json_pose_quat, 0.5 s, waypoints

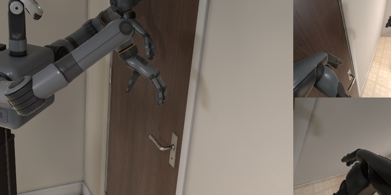R 581 -75 1373, 0 0 -100, 100 0 0, 96, tips 17 -13 122, 29 106 124, 6 107 125, -18 107 121. L 415 255 1379, 0 -36 -93, -99 -12 5, 96, tips 17 13 122, 29 -106 123, 6 -107 125, -18 -107 121. Camera 1019 -1391 2004, -28 86 -42, 94 34 7
{"right": {"position": [0.581, -0.075, 1.373], "rotation": [0.001, -0.707, -0.707, 0.000], "gripper": 0.096, "thumb": [0.017, -0.013, 0.122], "index": [0.029, 0.106, 0.124], "middle": [0.006, 0.107, 0.125], "ring": [-0.018, 0.107, 0.121]}, "left": {"position": [0.415, 0.255, 1.379], "rotation": [0.140, 0.738, -0.649, 0.121], "gripper": 0.096, "thumb": [0.017, 0.013, 0.122], "index": [0.029, -0.106, 0.123], "middle": [0.006, -0.107, 0.125], "ring": [-0.018, -0.107, 0.121]}}

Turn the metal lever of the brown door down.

{"right": {"position": [0.599, -0.128, 1.373], "rotation": [0.000, -0.707, -0.707, 0.000]}, "left": {"position": [0.437, 0.157, 1.318], "rotation": [0.392, 0.731, -0.459, 0.318]}}
